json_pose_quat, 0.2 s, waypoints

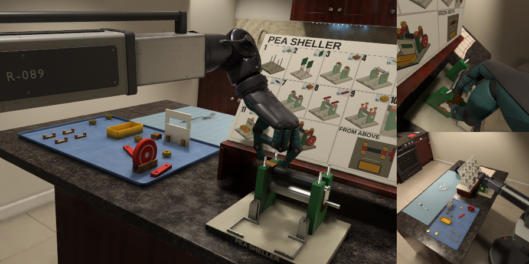R 684 -159 131, -3 0 -100, 22 -97 -1, 36, tips 15 22 122, 24 73 123, 7 73 123, -9 32 78, -18 32 70. Base. Camera 89 -548 381, 67 69 -29, 73 -68 7
{"arm": {"position": [0.684, -0.159, 0.131], "rotation": [0.001, -0.994, -0.112, 0.013], "gripper": 0.036, "thumb": [0.015, 0.022, 0.122], "index": [0.024, 0.073, 0.123], "middle": [0.007, 0.073, 0.123], "ring": [-0.009, 0.032, 0.078], "little": [-0.018, 0.032, 0.070]}, "base": [0.000, 0.000, 0.000]}

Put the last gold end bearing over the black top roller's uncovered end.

{"arm": {"position": [0.690, -0.123, 0.181], "rotation": [-0.005, -0.976, -0.213, 0.031], "gripper": 0.037, "thumb": [0.015, 0.021, 0.122], "index": [0.024, 0.074, 0.123], "middle": [0.007, 0.074, 0.123], "ring": [-0.009, 0.031, 0.077], "little": [-0.018, 0.033, 0.070]}, "base": [0.000, 0.000, 0.001]}
